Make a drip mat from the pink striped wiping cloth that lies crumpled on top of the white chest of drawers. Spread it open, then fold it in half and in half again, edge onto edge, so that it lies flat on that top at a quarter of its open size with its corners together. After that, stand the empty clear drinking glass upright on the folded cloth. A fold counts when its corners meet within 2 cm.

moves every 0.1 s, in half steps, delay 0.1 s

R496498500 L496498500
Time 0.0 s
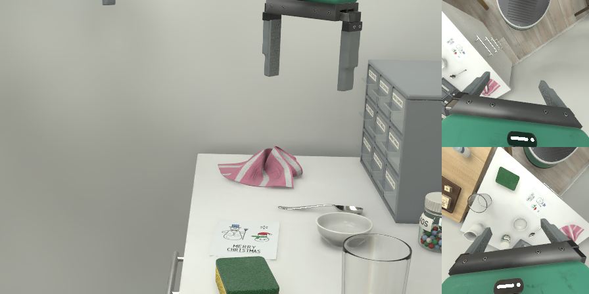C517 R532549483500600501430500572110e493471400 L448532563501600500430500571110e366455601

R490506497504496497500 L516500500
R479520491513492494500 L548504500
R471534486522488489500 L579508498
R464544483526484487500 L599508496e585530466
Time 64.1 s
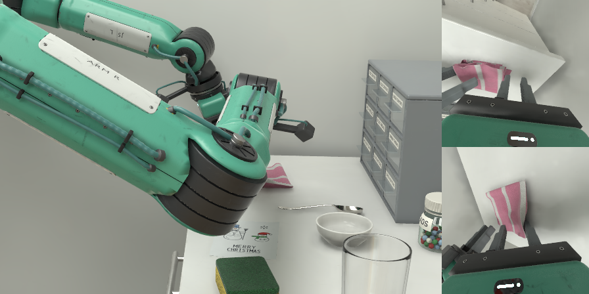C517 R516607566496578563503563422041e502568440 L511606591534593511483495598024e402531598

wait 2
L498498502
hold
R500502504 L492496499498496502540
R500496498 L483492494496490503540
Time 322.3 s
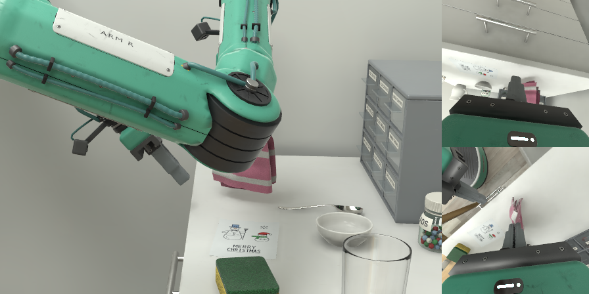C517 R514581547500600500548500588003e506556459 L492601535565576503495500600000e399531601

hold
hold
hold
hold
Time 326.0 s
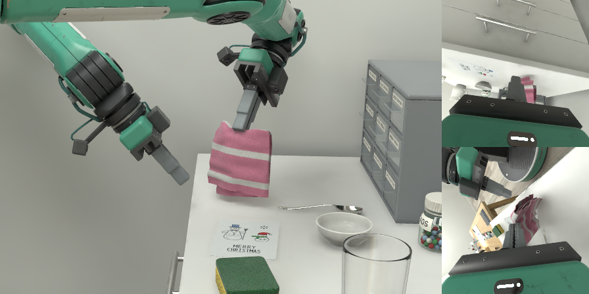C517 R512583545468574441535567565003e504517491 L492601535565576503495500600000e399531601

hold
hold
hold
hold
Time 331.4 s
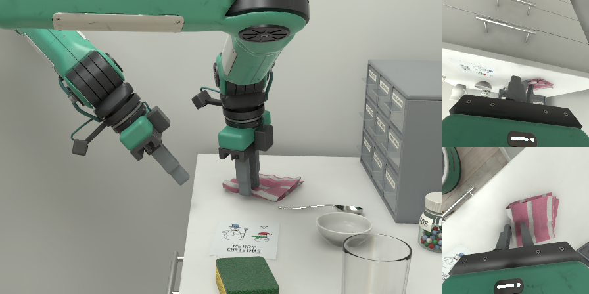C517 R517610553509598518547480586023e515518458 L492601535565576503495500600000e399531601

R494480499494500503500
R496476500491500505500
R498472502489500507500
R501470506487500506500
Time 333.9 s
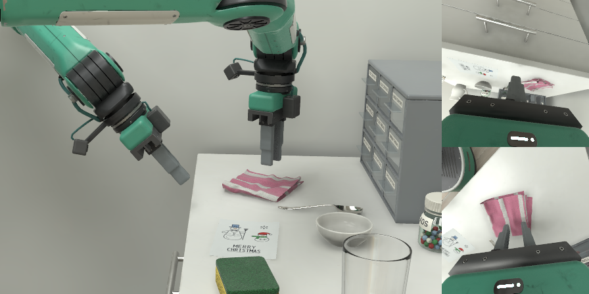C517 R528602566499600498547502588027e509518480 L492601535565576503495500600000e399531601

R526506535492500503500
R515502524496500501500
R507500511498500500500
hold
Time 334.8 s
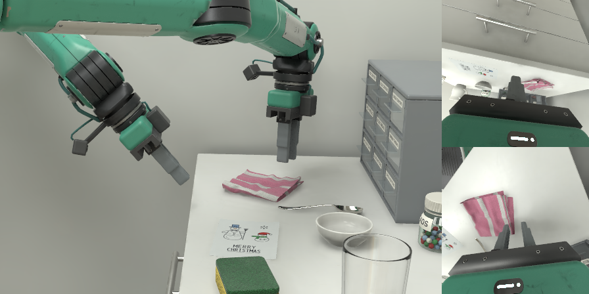C517 R535604575496600492547509588027e500525497 L492601535565576503495500600000e399531601

hold
hold
hold
R493502493500500500497
R489506489502500498500
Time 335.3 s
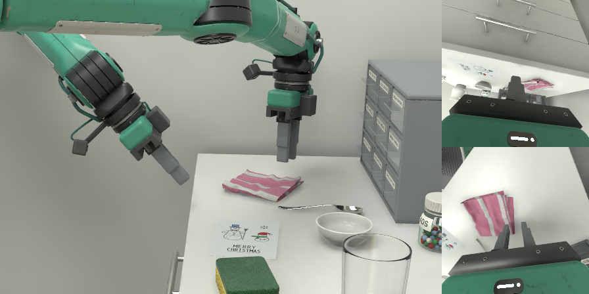C517 R534604575496600492547509588027e500525496 L492601535565576503495500600000e399531601

R488510484
R486514482502500498500
R486516482502500498500e508500483
R488516486
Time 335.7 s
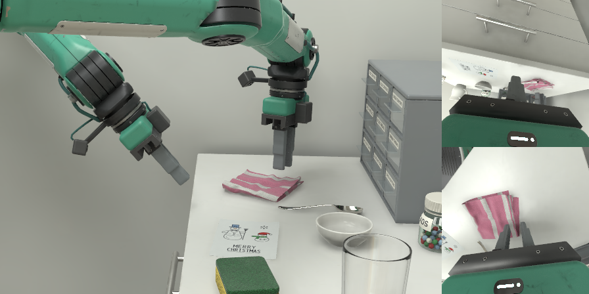C517 R532607571497600494547507588024e503525491 L492601535565576503495500600000e399531601

R493516491502500500500
R494516497
R498512500
R498510500
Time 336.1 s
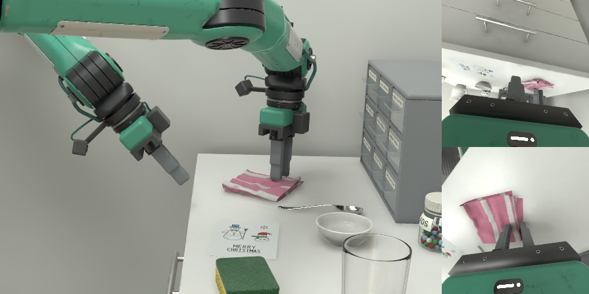C517 R531611570497600495547506588024e504525489 L492601535565576503495500600000e399531601

R496506500
R496502500
hold
hold
R498500500504500497500
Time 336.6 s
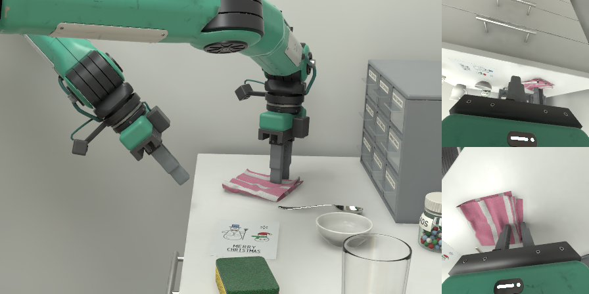C517 R531613570497600495547506588024e504527489 L492601535565576503495500600000e399531601

R498500500507500495500
hold
hold
hold
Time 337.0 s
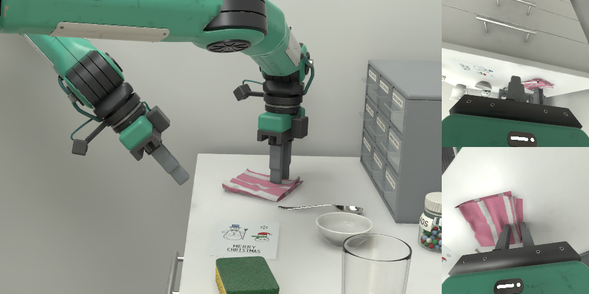C517 R531613570499600498548502588024e505526487 L492601535565576503495500600000e399531601

R498502498506500497500
R496502498511500495500
hold
R498504498502500498500
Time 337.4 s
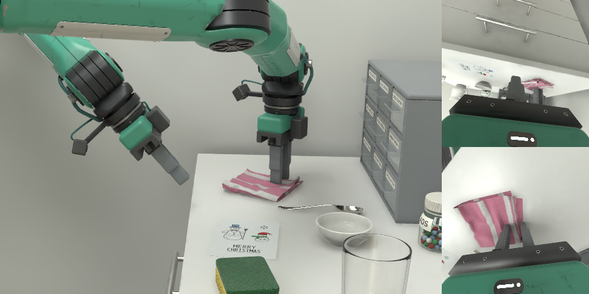C517 R531612570501600502548498588023e506525485 L492601535565576503495500600000e399531601

hold
hold
hold
R498504498496500501500
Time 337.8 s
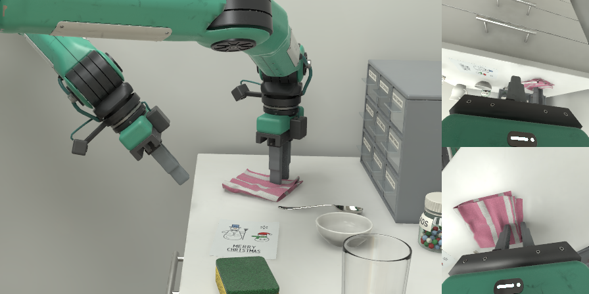C517 R531612570501600503548497588024e507525484 L492601535565576503495500600000e399531601

R498504500494500503500
hold
R496502498498500500497
R496502498498500500509
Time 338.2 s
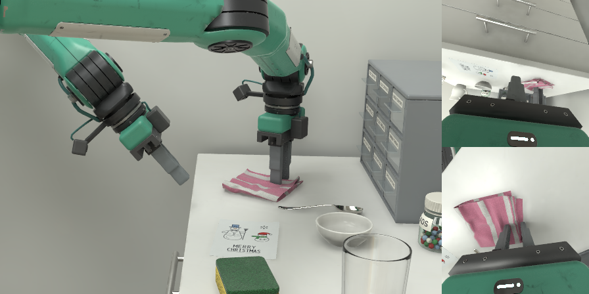C517 R532613570500600500548500588024e506526486 L492601535565576503495500600000e399531601

R498502500500500500490
hold
R496504498500500500509
hold
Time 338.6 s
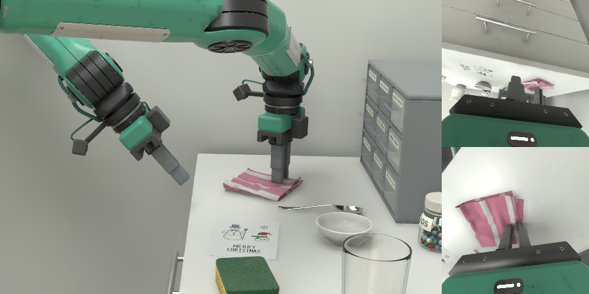C517 R532613570500600500548501588014e505526486 L492601535565576503495500600000e399531601

hold
hold
R497502496500500500490
R495502493500500500490
R495504493
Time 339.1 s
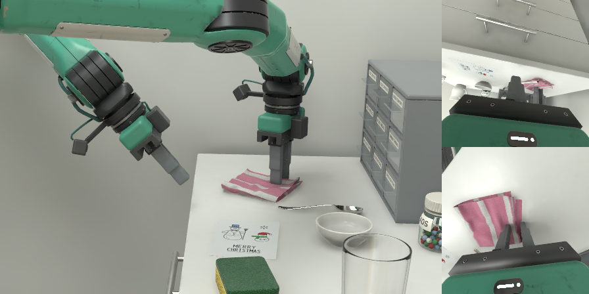C517 R531613570499600499547501588019e506526486 L492601535565576503495500600000e399531601

R495504495
hold
hold
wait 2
R498504498504500497500
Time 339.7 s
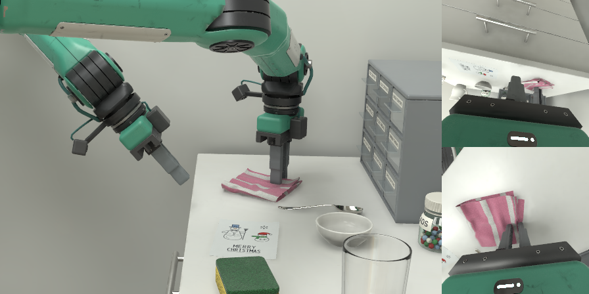C517 R531613570500600500547500588014e506526485 L492601535565576503495500600000e399531601

R496502498509500495500
R497502496506500497500
hold
hold
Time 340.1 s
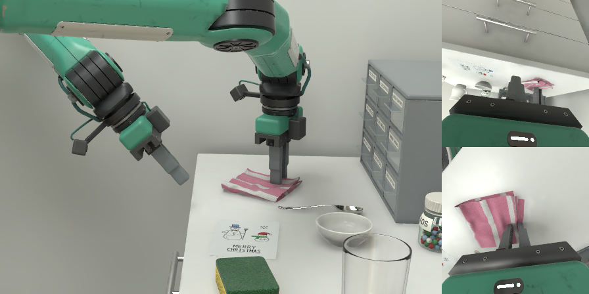C517 R531612569502600504547496588014e507525482 L492601535565576503495500600000e399531601

R497504496502500498493
R495504493504500497493
R493504491e502498496
R495504491502500498500
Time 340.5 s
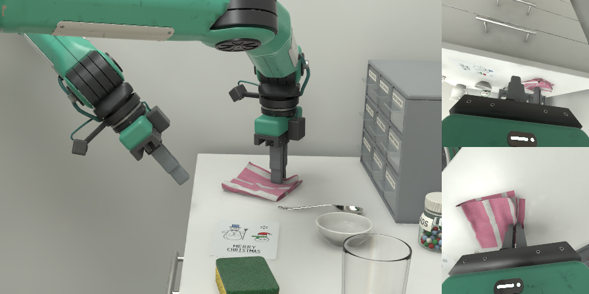C517 R531612569503600506547493588004e508524480 L492601535565576503495500600000e399531601

R495504495502500498500
R495504495502500498500
R497502496
R497502496
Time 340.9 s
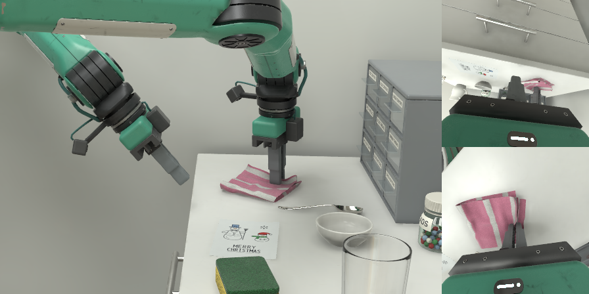C517 R530612568505600508547491588004e509523479 L492601535565576503495500600000e399531601

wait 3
R498500498
R496498498
R496496498
R496496498500500500495
R496494500
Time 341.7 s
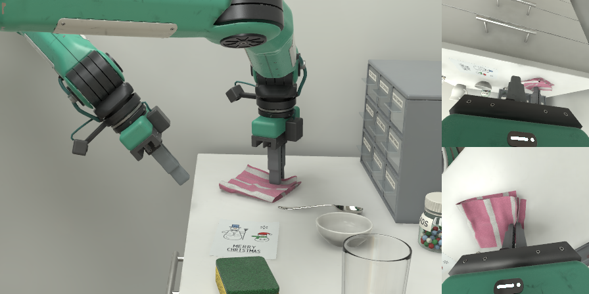C517 R530612568505600508547491588004e509523478 L492601535565576503495500600000e399531601

R496488500
R496484498498500500500
R495480495498500502500
R493478493498500502500
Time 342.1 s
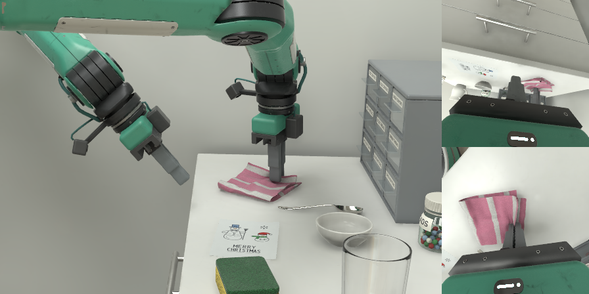C517 R530610568504600508547491588002e509522477 L492601535565576503495500600000e399531601

R495474493496500501500
R495472493496500501500
R495476493
R495484495498500502500
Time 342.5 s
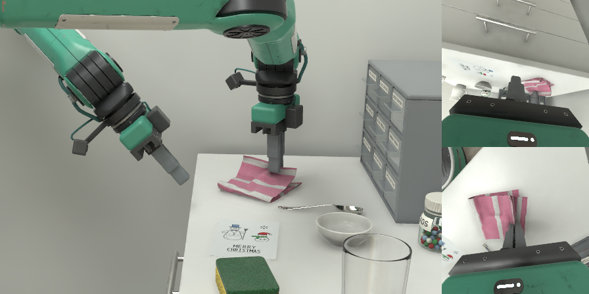C517 R529605566503600505547494588002e510519476 L492601535565576503495500600000e399531601

R496492498
hold
hold
hold
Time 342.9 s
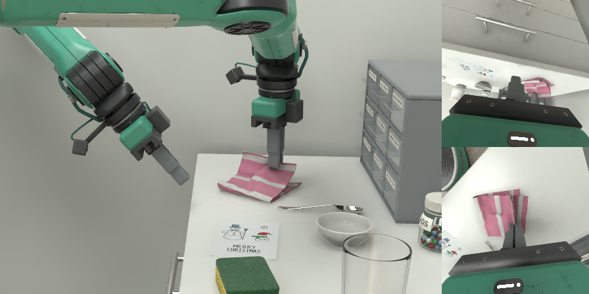C517 R529604566502600504547495588002e510519476 L492601535565576503495500600000e399531601

R493488493
R490478487
R486468480498502500500e503478488
R483460476e504470482
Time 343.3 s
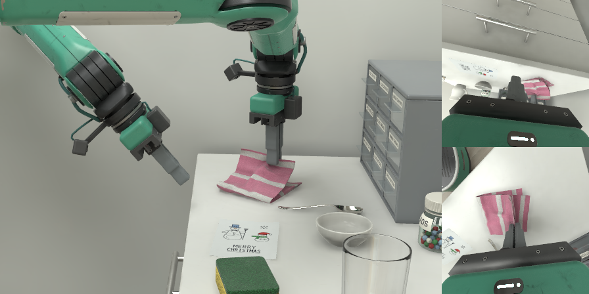C517 R528601564502600504547495588002e511517474 L492601535565576503495500600000e399531601

R481458471498500502500
R480462469
R480460469496500501500
R476464465496500503500
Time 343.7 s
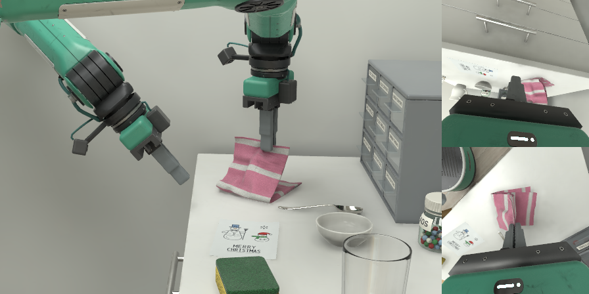C517 R524593558502600503548497588002e512511468 L492601535565576503495500600000e399531601

R476466465496500503500
R478470465
R483476474498500502500
R486482482
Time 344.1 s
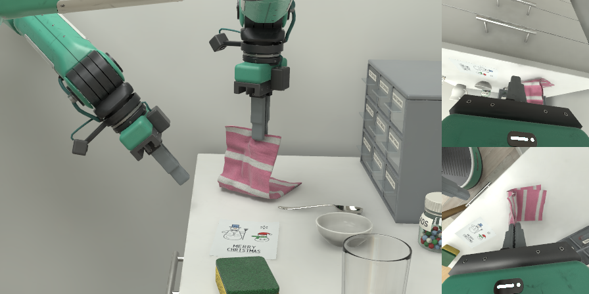C517 R520586550500600501548499588002e513507460 L492601535565576503495500600000e399531601

hold
R496496498498500500500
hold
hold
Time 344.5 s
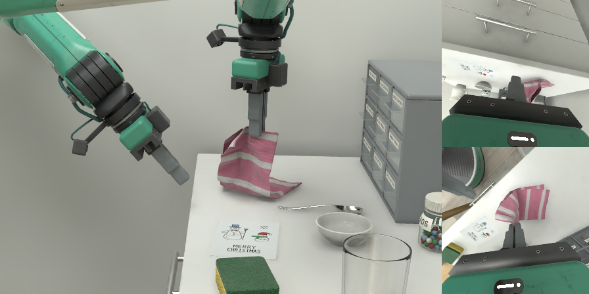C517 R519585549500600500548501588002e514506458 L492601535565576503495500600000e399531601

hold
hold
hold
hold
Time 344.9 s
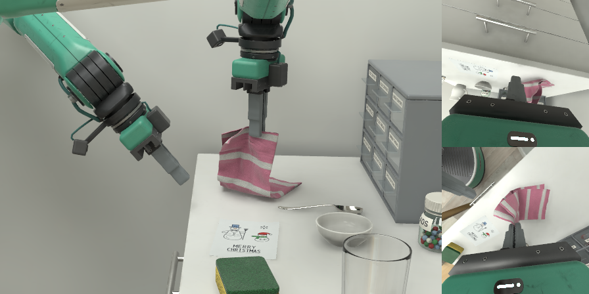C517 R519585549500600500548501588002e514506458 L492601535565576503495500600000e399531601

hold
hold
hold
hold
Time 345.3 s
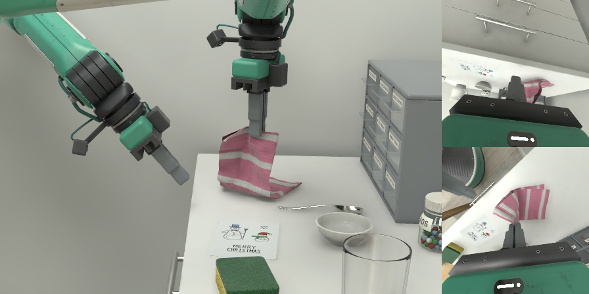C517 R519585549500600500548501588002e514506458 L492601535565576503495500600000e399531601

hold
hold
hold
hold
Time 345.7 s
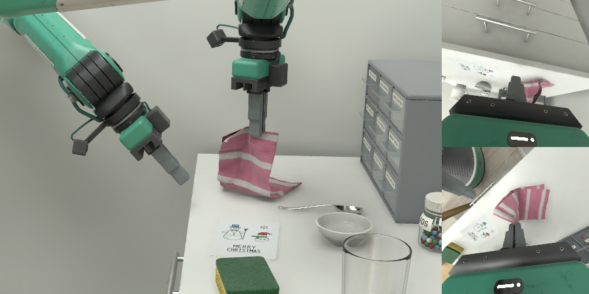C517 R519585549500600500548501588002e514506458 L492601535565576503495500600000e399531601

hold
hold
hold
hold
R496484500
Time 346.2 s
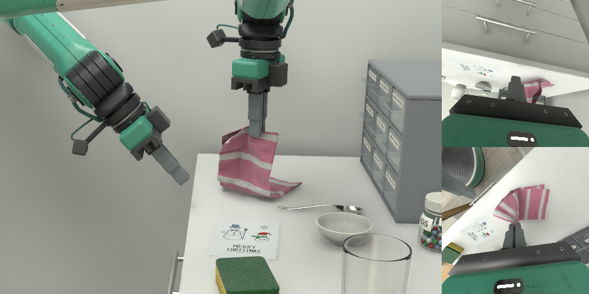C517 R519585549500600500548501588002e514506458 L492601535565576503495500600000e399531601

R496470501
R496456501
R496446500
R494440499
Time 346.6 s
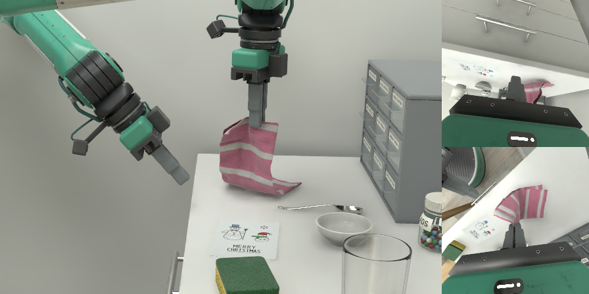C517 R519579549500600500548500588002e513504458 L492601535565576503495500600000e399531601

R494440499e496476501
R492446497e496476503
R491450495498500502500e496480501
R491454491496500503500e496482501
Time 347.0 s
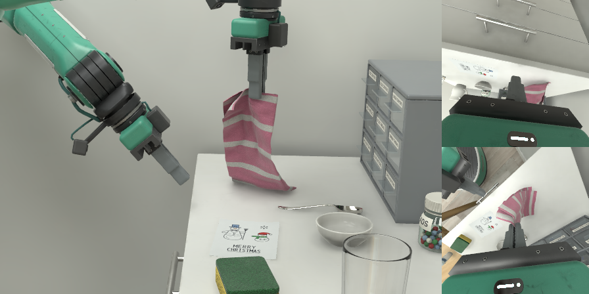C517 R519567549500600500547500588002e513498456 L492601535565576503495500600000e399531601

R491456491
R489458491496500501500
R489460491496500501500
R491468493496500501500
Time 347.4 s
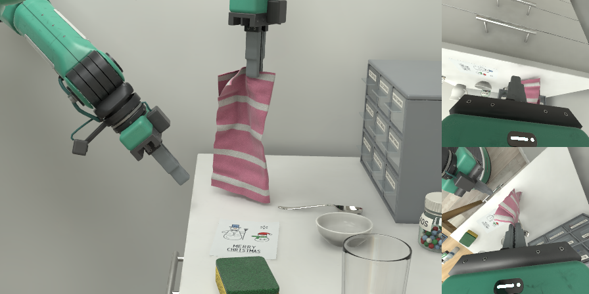C517 R517558547498600497547503588002e512494455 L492601535565576503495500600000e399531601

R493478495
R494488497
hold
hold
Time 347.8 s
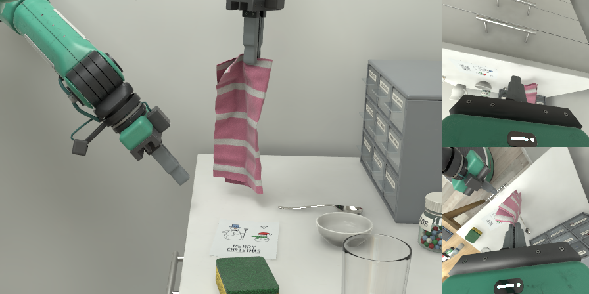C517 R516553545498600495547505588002e512492455 L492601535565576503495500600000e399531601

hold
hold
hold
hold
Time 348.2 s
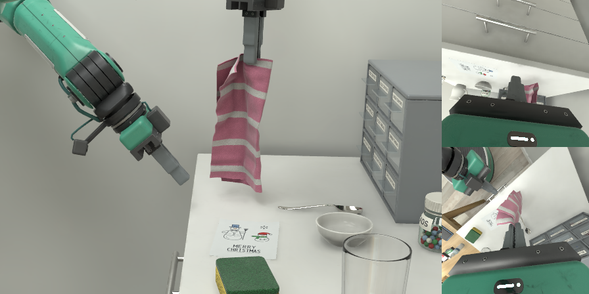C517 R516553545497600495547505588002e512492455 L492601535565576503495500600000e399531601

hold
hold
hold
hold
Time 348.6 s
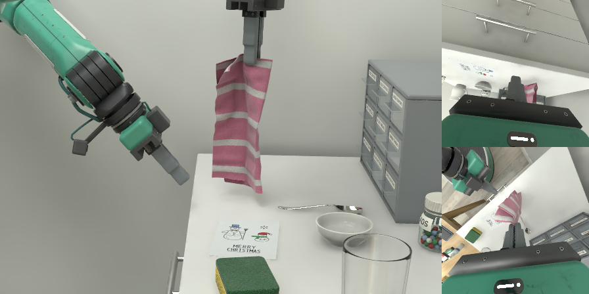C517 R516553545497600495547505588002e512492455 L492601535565576503495500600000e399531601

hold
hold
hold
hold
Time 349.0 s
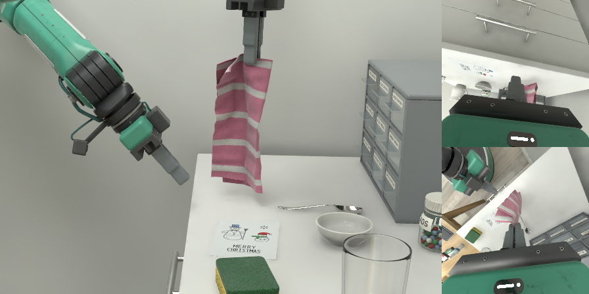C517 R516553545497600495547505588002e512492455 L492601535565576503495500600000e399531601

hold
hold
hold
hold
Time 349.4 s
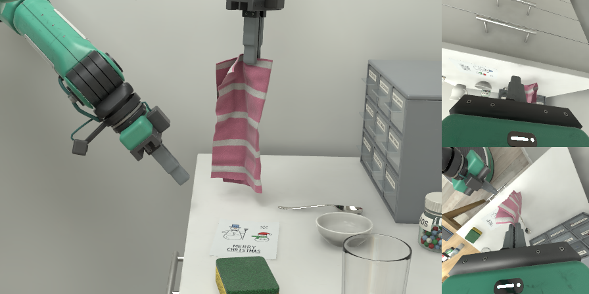C517 R516553545497600495547505588002e512492455 L492601535565576503495500600000e399531601

hold
hold
hold
hold
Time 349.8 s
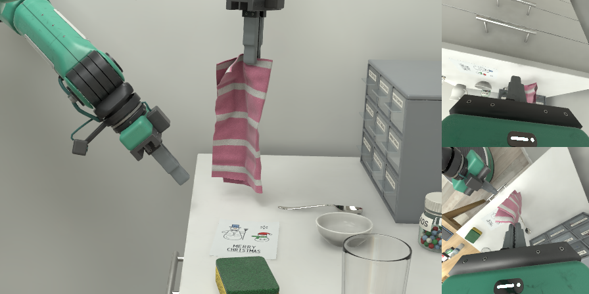C517 R516553545497600495547505588002e512492455 L492601535565576503495500600000e399531601

hold
R498498500498494500500
R500498498496484501500
R502500496494474501500
R505500495494468501500
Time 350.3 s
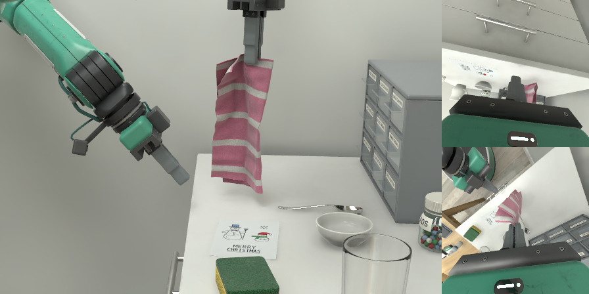C517 R516554545497600494542507590002e511493455 L492601535565576503495500600000e399531601

R504500497494466503500
R504500497494464503500e498502518
R504504500492466501500
R503506506492470501500
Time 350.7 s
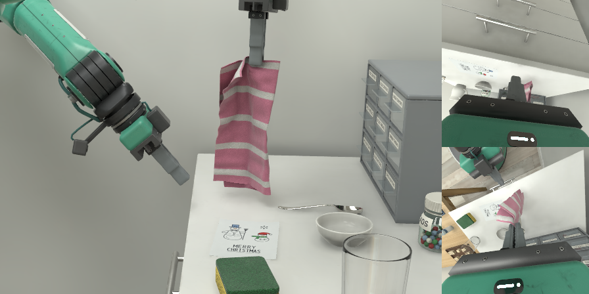C517 R518554544498599489518512598002e511493458 L492601535565576503495500600000e399531601

R500512516490480501500
R499518526488490500500
R498522532486494500500
R498524534488496499500
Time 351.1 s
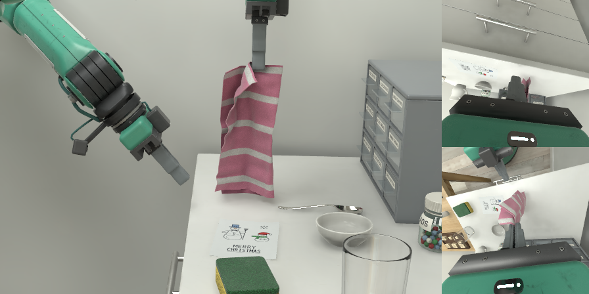C517 R519557548499598481503519598002e510495465 L492601535565576503495500600000e399531601

R498526536492498499500
R498528536
R497532538e486522551
R499532538500500498500e483520552
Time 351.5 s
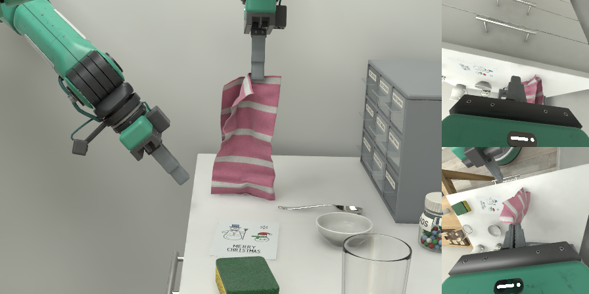C517 R519564556499597474501526597002e507498477 L492601535565576503495500600000e399531601

R497532538498500498500e481524554
R497534538e481530552
R497532538e479528554
R498532536498498500500
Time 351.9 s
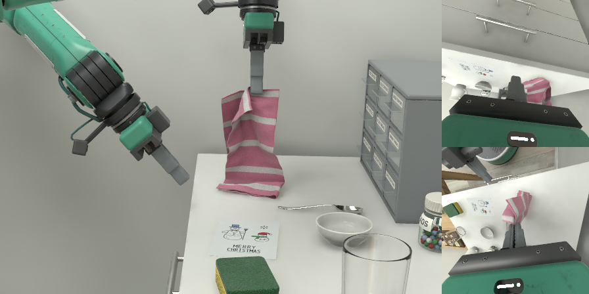C517 R519571564500596474501526596002e504503487 L492601535565576503495500600000e399531601

R497532538
R498532536
R497522528
R498514518498500498500
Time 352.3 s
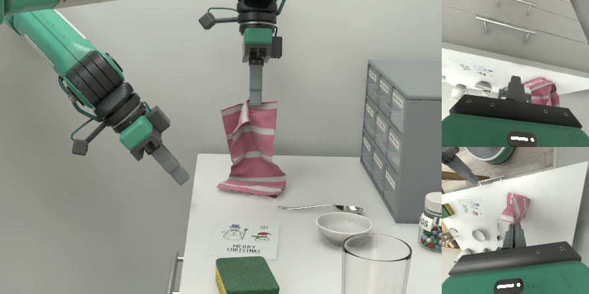C517 R519579572499596473500527596002e499509497 L492601535565576503495500600000e399531601

R497504508
R496500501500500500500
R498498498
hold
